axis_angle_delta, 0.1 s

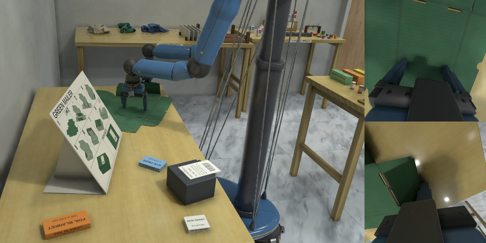R 474 -192 13, 0 0 -100, -1 -100 0, 0. L 480 44 18, 0 -27 -96, -100 1 0, 94. Base. Camera 54 1597 671, 11 -91 -41, -99 -15 6

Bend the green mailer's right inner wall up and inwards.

right position: 0.2 0.7 0.6; rotation: 0.96 0.29 0.07 0.5; gripper: 0.0
left position: -0.1 -0.2 -1.3; rotation: -0.99 0.03 -0.15 0.4; gripper: 9.4
